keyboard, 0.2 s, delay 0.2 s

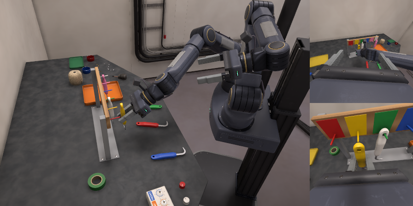R -115 628 699, -77 58 -25, -29 2 96, 23. L 165 381 666, -93 33 16, 16 -3 99, 110. Camera 764, 2 62 79, 100 -3 0

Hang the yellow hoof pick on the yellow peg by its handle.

R> a1 x22
